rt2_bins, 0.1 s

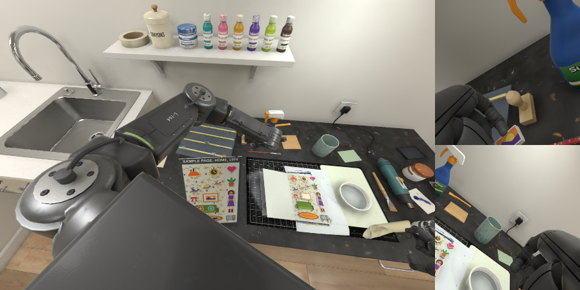R 378 -379 234, 28 9 -96, 91 28 30, 22, tips 14 15 90, 14 63 92, 6 37 62, -8 34 55, -18 33 50. L 568 110 104, 0 0 -100, -65 -76 0, 6, tips 15 -26 90, 15 -51 91, 6 -38 53, -9 -36 47, -18 -35 43. Base. Head 31 54. Camera 116 37 696, 49 30 -81, 52 -85 0

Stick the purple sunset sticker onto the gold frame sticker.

0 128 128 128 128 128 128 184 128 128 128 128 128 128 128 128 128 128 128 128 128 128 128 128 128 128 128 128 128 255 128 128 128 128 128 128 128 128 128 128 128 128 128 128 128 122 118 116 128 128
